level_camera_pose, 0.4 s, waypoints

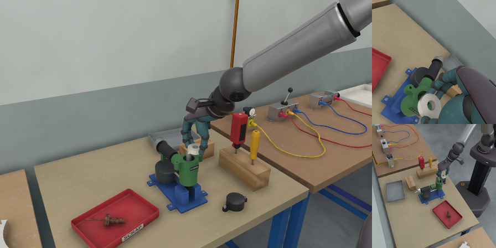R 33 389 686, -1 100 1, -60 -1 80, 34, tips 15 21 124, 24 71 125, 6 71 125, -10 43 56, -22 42 51. Camera 1455, 1 42 91, 100 -2 0
R508597421499600501440499580034t500500500i500500500m500500500r500500500l500500500

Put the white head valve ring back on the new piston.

R504600429499600501439499579020t501505499i499496499m500498501r500499502l501499502
